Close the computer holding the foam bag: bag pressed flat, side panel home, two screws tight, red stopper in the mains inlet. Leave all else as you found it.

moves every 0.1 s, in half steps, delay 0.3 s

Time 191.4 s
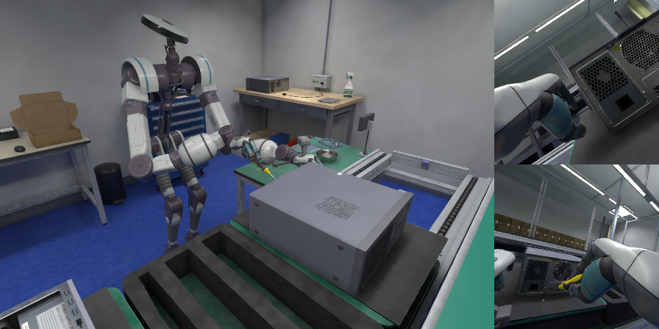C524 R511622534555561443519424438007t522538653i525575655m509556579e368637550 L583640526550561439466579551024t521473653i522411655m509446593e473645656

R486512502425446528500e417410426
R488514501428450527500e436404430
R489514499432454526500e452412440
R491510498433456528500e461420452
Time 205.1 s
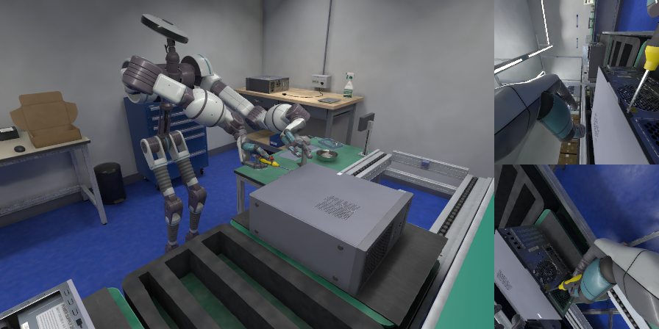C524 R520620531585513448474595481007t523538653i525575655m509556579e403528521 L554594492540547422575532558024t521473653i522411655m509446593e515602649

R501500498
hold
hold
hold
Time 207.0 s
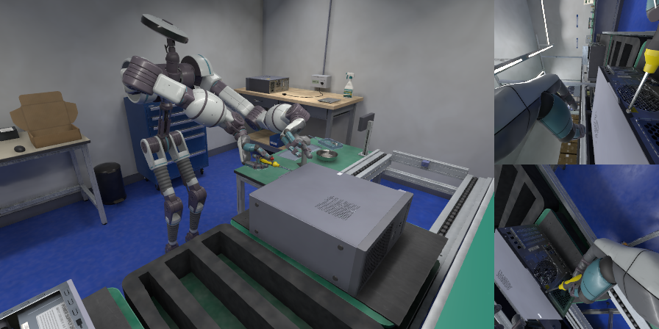C524 R520620530585513448474595481007t522538653i525575655m509556579e403528521 L554594492540547422575532558024t521473653i522411655m509446593e515602649

hold
hold
hold
R503502497
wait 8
R503504495533500469500e438542467
R505506497561500441500
R498506490552498447500e391590454
R498500490529496468500e434552478
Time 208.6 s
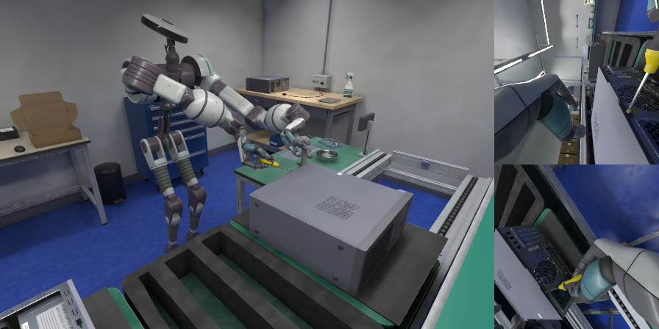C524 R521620531585512449477596483007t522538653i525575655m509556579e399531518 L554594492540547422575532558024t521473653i522411655m509446593e515602649

R503498497516496481500
R508504500514498484500t506522493 L507508504500500500500
R506500499514500484500
R503502497514498484500e466550494 L500500498
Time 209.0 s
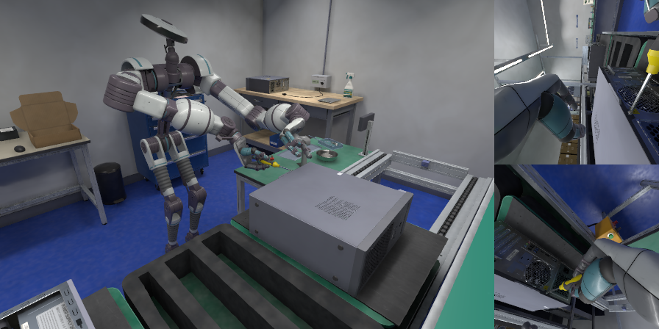C524 R520620530587501450508598516007t521538653i525575655m509556578e383545512 L553593491540547422575532558024t521473653i522411655m509446593e515603648

R503502495514498484500e455574495
R503502497514498484500e446606499
R503504497515500486500e442624507
R503502497514500484500e446624516
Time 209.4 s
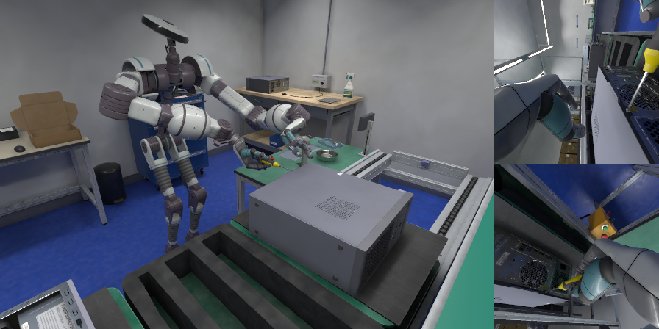C524 R521621531587497450518595526007t522538653i525575655m509556579e376555511 L554594492540547421575532558024t521473653i522411655m509446593e515602649

R501500496514500482500e448620524
R501502496516500481500e450620531
R501504496517500479500e455620541
R503504495519500477500e460612543
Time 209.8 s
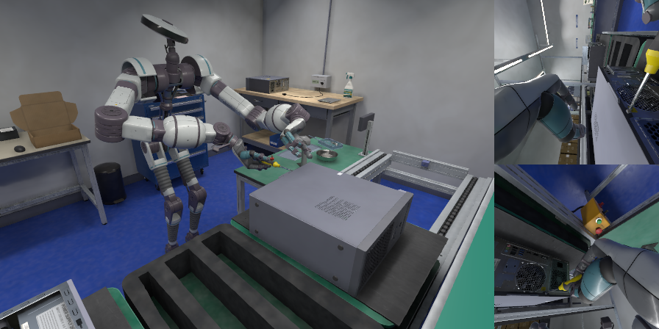C524 R521621531586494450528589536007t522538653i525575655m509556579e365580513 L554594492540547421575532558024t521473653i522411655m509446593e515603649

R503504495519500477500e466598546
R503502495519500479500e470588545
R503500495519500479500e477578545
R503504497519500479500e481574546
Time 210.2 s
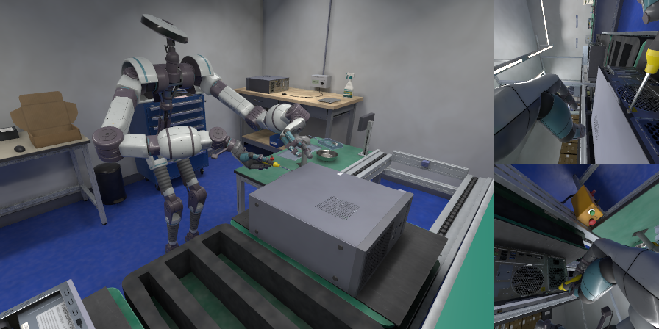C524 R521621531585489448540578548007t522538653i525575655m509556578e357602522 L554594492540547422575532558024t521473653i522411655m509446593e515603649

R503502497516500481500
hold
hold
hold
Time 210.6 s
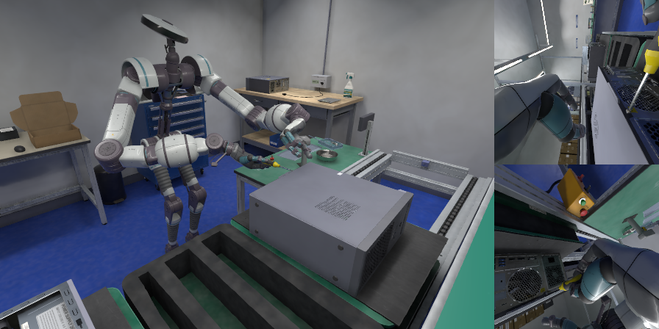C524 R521621531583484446550564558007t522538653i525575655m509556578e353615530 L554594492540547421575532558024t521473653i522411655m509446593e515603649

hold
hold
hold
hold
hold
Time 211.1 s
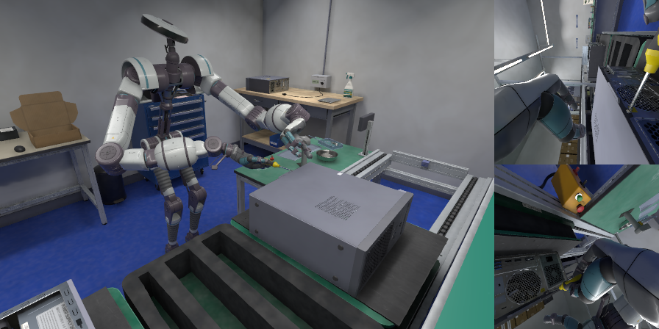C524 R521621531582483446552562559007t522538653i525575655m509556578e353616530 L554594492540547421575532558024t521473653i522411655m509446593e515603649

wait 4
R503498495e501510506
R503496495503500497500e500522515
R505498497518500481500
R506500499534502464500
R506504499543502458500
R506504500549500448500
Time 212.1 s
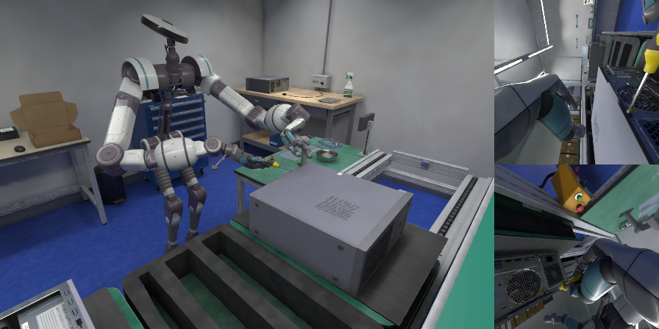C524 R521620531582481445554556562007t522538653i525575655m509556578e352621534 L554594492540547421575532558024t521473653i522411655m509446593e515603649

R509502502562500435500
R507504502573500423500e533600636
R506500500578502420500e545572612
R506498499580504417500 L502500500
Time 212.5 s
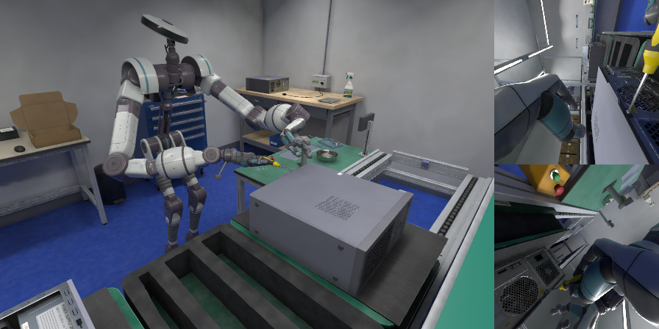C524 R522620531575476439565516574007t522538653i525575655m509556579e352642555 L554594492540547421575532558024t521473653i522411655m509446593e515603649

R506498499580504417500
R506496500578504420500e584534592
R506494499578504420500e591524590
R504494499578504420500e596516591
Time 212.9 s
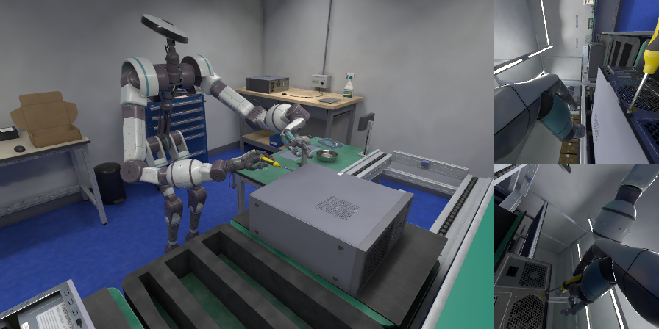C524 R522619531561477424553440560007t522538653i525575655m509556578e363654576 L554594492540547422575532558024t521473653i522411655m509446593e515603649

R503494497580504419500e593502563
R503496497566504435500e576494538
R503498497537506466500
hold
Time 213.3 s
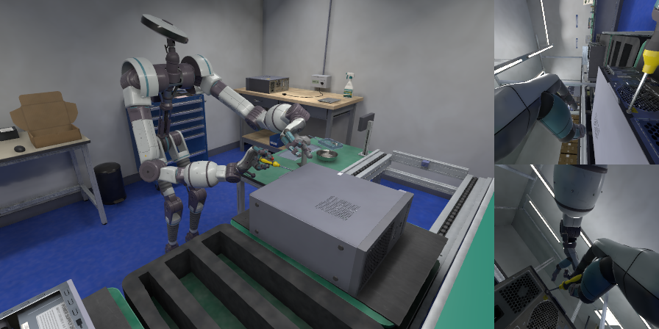C524 R522619531552493415505401512008t523538653i525575655m509556579e380657592 L554594492540547422575532558024t521473653i522411655m509446593e515603649

hold
hold
R503500497500500500500
hold
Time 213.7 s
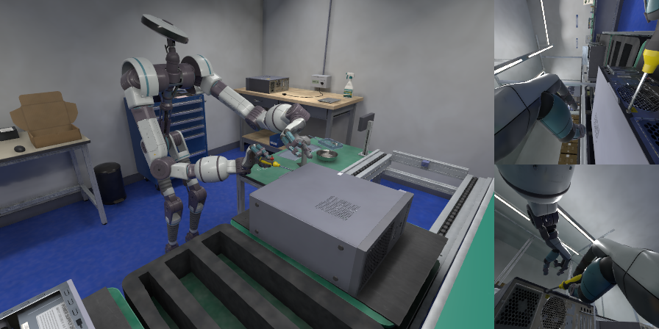C524 R522619531549501413483402489008t523538653i525575655m509556579e386657595 L554594492540547422575532558024t521473653i522411655m509446593e515603649

hold
R501496496531500469500e531490498
R500494494564500436500e557482506
R501490496577500422500e567478512
R501496496579502424500e562476499
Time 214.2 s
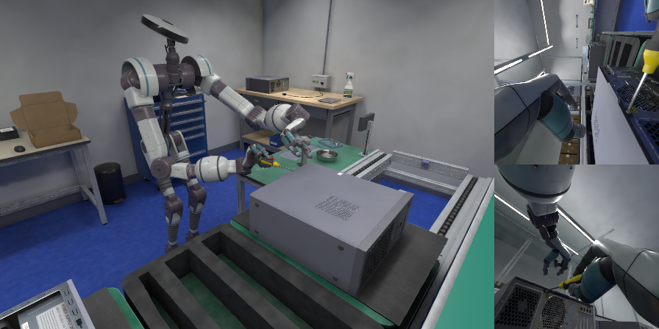C524 R521619530549502413481403487008t523538653i525575655m509556579e387656595 L554594492540547421575532558024t521473653i522411655m509446593e515603649

R500496492581502423500e555474488
R500498492581502423500e544474480
R498500492581502423500e534476479
R500500492581502423500e524482479
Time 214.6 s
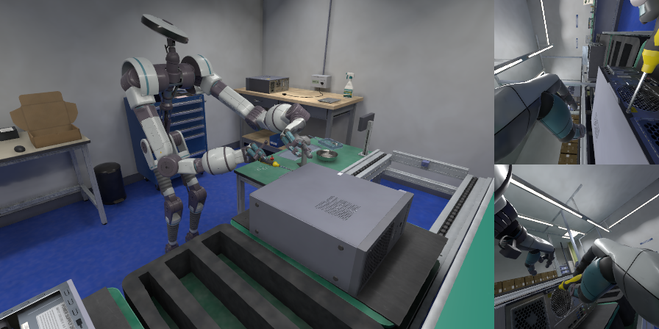C524 R521619530556519420437447443008t523538653i525575655m509556579e399652594 L555594492540547421575532558024t521473653i522411655m509446593e515603649

R500500492581500423500e513490488
R500502492582500425500e504498499
R499504494580500426500e495504503
R500504494575500429500e492512525
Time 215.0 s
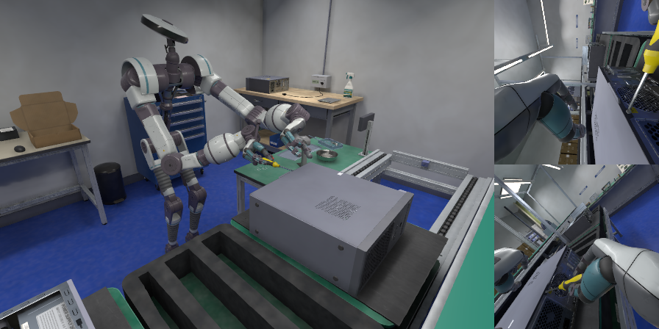C524 R521619530570525433429525435007t523538653i525575655m509556579e402649590 L554594492540547421575532558024t521473653i522411655m509446593e515603649

R500504494548500455500
R501500498520500482500
hold
hold
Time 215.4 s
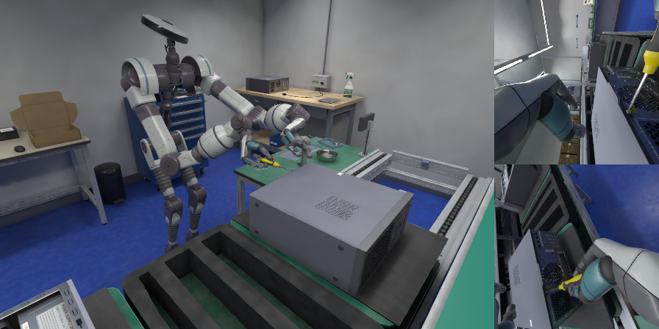C524 R521620529582517446460585466008t523538653i525575655m509556579e401651595 L554594492540547421575532558024t521473653i522411655m509446593e515603649

hold
hold
hold
Rt506522493
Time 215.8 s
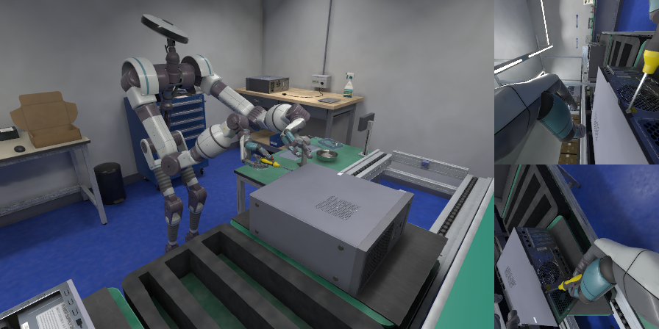C524 R521620530582517446461586468008t523538653i525575655m509556579e401651595 L554594492540547421575532558024t521473653i522411655m509446593e515603649

hold
hold
hold
R501500498
R500500500
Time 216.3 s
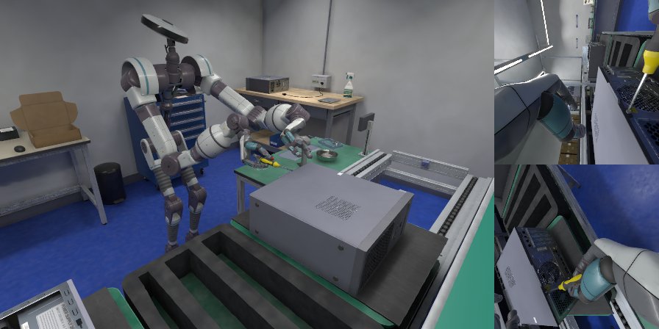C524 R521620530582517446461586468008t523538653i525575655m509556579e401651595 L554594492540547421575532558024t521473653i522411655m509446593e515603649

R498500500
R499500502
R495500503
R494498508495500505500e493500487
R496496509468500535500e497484449
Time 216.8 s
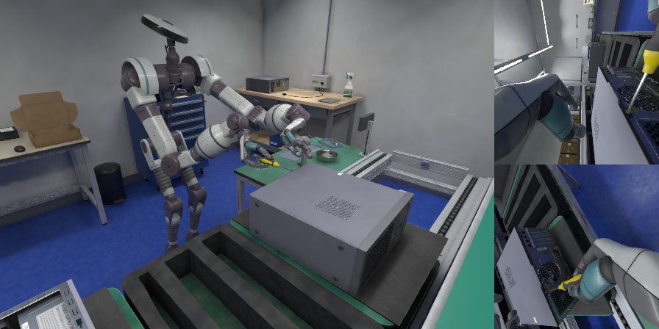C524 R521620530582517446461586468008t524538653i525575655m509556579e401651595 L554594492540547422575532558024t521473653i522411655m509446593e515603649

R501492510437502568500t502522493e504468418
R504494509418502583500e508458409
R506498507415502586500e504456412
R505500505414500584500e501456415
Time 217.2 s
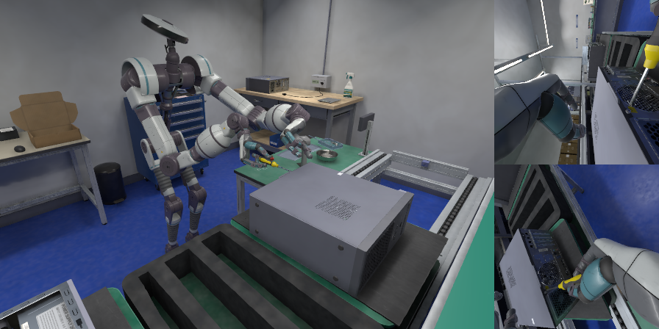C524 R519619531579522443448573455008t525538653i525575655m509556579e401648586 L554594492540547421575532558024t521473653i522411655m509446593e515603649

R505498505414500584500
R505504505416500584500e490454420
R505504503416500584500e477464434
R504506501414498584500e458484451
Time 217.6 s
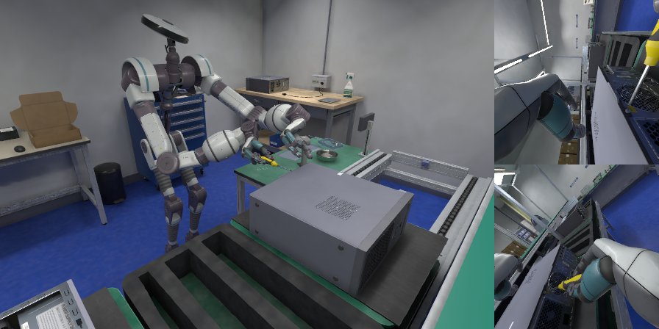C524 R520619532563526427425494434008t524538653i525575655m509556579e401639569 L555594492540547422575532558024t521473653i522411655m509446593e515603649

R503508503415498586500
R501508504414498584500
R500506500416496584500e438438404
R499510496417496586500
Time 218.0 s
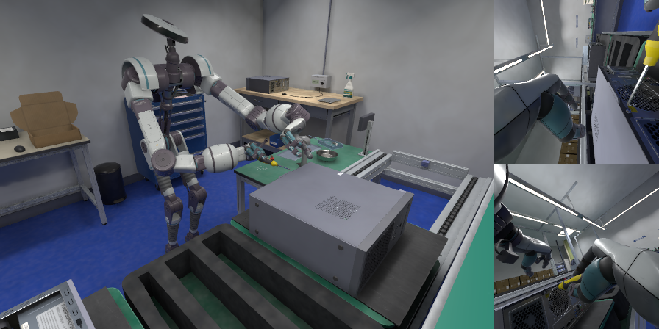C524 R520619532550512414454420462008t524538653i525575655m509556579e394634557 L554594492540547422575532558024t521473653i522411655m509446593e515603649

R497508495415498586500e426414399
R497508497415496586500e425404402
R497506495417496586500e424392406
R494504493417496587500
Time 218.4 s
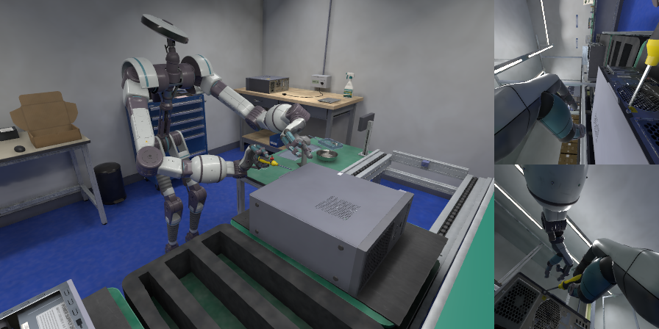C524 R520619532550489414512403520008t524538653i525575655m509556579e381619537 L554594492540547421575532558024t521473653i522411655m509446593e515603649

R494502493419496585500t501522493e432382427
R495500495427496577500e446388442
R495498497435496568500
R498498499442498563500e480400462
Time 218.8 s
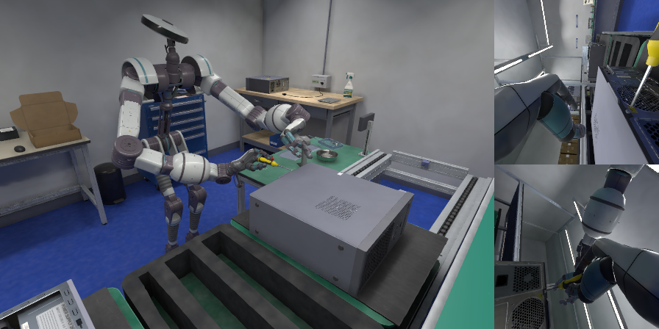C524 R520620532562474426560455566008t524538653i525575655m509556579e367598520 L554594492540547421575532558024t521473653i522411655m509446593e515603649

R498496499450498556500
R500494498455498551500
R500494498457500548500e528390480
R500494498457500548500e540388488
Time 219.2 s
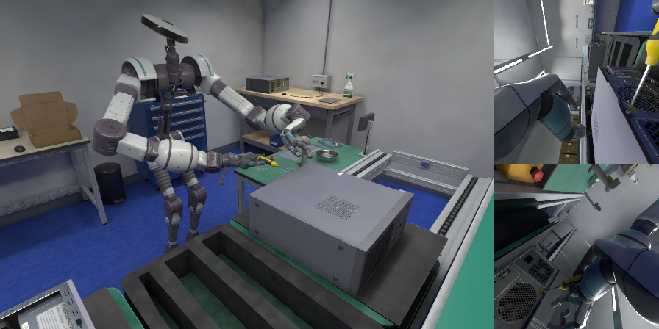C524 R519620532575474439566520573008t524538653i525575655m509556579e362578512 L554594492540547422575532558024t521473653i522411655m509446593e515603649

R500494498457500548500e552384495
R501494498455502549500e565378502
R502494500453502551500e578380513
R504494499448502555500e587382523
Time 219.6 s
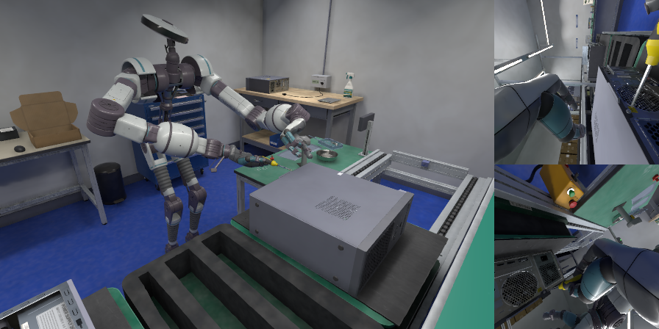C524 R519620532583483447551563559008t523538653i525575655m509556579e369556509 L554594492540547422575532558024t521473653i522411655m509446593e515603649

R504494499443504560500e593396532
R502494500438504564500e599424539
R502494501433504569500e599462539
R505496503433506569500e596500537
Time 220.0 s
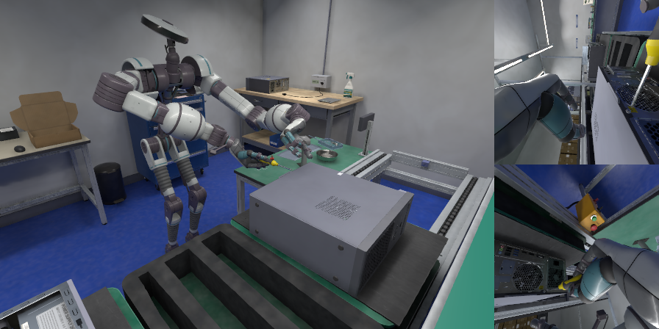C524 R519619532588495452521593529008t523538653i525575655m509556579e385533513 L554594492540547421575532558024t521473653i522411655m509446593e515603649

R507496502455506549500e566518524
R506496500
R501502498497504503500
hold
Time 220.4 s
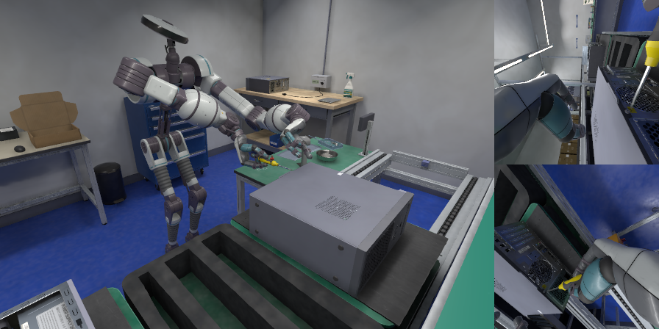C524 R519619532585514450475595483008t523538653i525575655m509556579e401530519 L554594492540547422575532558024t521473653i522411655m509446593e515602649

R500498500
hold
hold
hold
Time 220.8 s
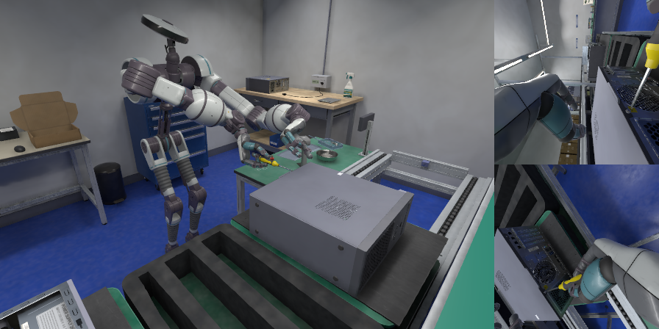C524 R519619531584515448471594481008t523538653i525575655m509556579e402531520 L554594491540547421575532558024t521473653i522411655m509446593e515603649

hold
R501500498498500499500
R505502495
R505502495498500499500
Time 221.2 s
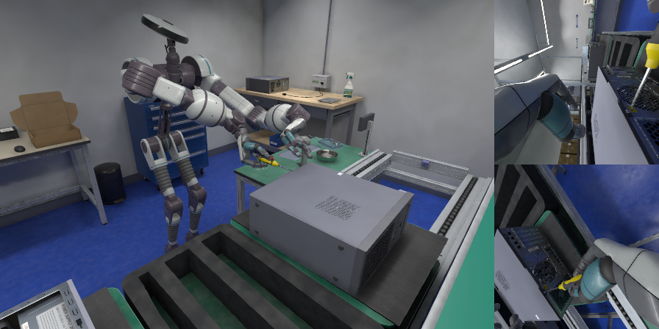C524 R520619531584515448471594481008t523538653i525575655m509556579e402531520 L554594492540547422575532558024t521473653i522411655m509446593e515603649

R505500497
R505500497
R503500497
R503500495
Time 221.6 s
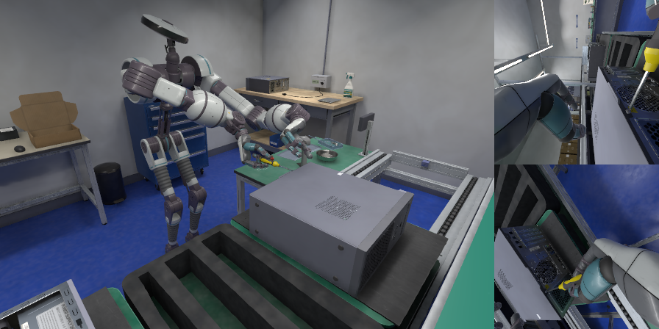C524 R520620530584514447472594479008t523538653i525575655m509556579e403531520 L554594492540547422575532558024t521473653i522411655m509446593e515603649

R503500495
R505500495
hold
hold
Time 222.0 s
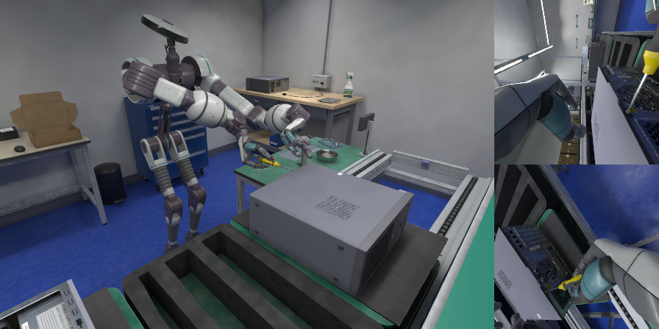C524 R521620530584513447472594479007t523538653i525575655m509556579e403532520 L554594492540547421575532558024t521473653i522411655m509446593e515603649

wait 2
R503502495533500467500
R503502495564500436500
R498504490574500427500
R498500490570498428500e372610467
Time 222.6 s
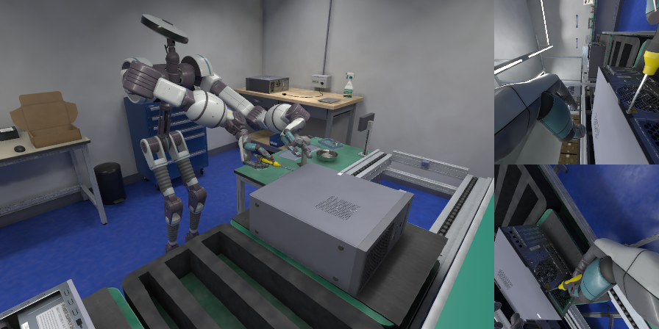C524 R522619531585511448480597487008t523538653i525575655m509556579e399535518 L555593492540547421575532558024t521473653i522411655m509446593e515603649

R500502494564498434500e396592481
R503500497555496440500e416588495
R504502501550496446500e427602504
R501502498547496449500e433614513
